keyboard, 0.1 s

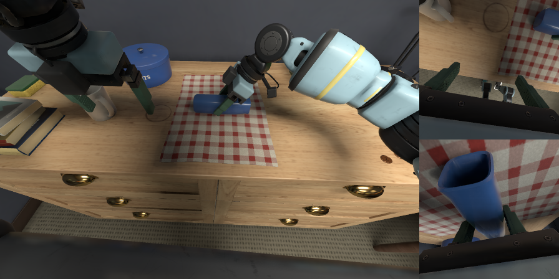R 29 308 373, -54 84 4, -8 0 -100, 53. L -174 188 225, 2 98 20, 100 0 -6, 110. Base. Head 4 53. Camera 1200, 0 79 61, 100 0 0

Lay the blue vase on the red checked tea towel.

R> f2 x10
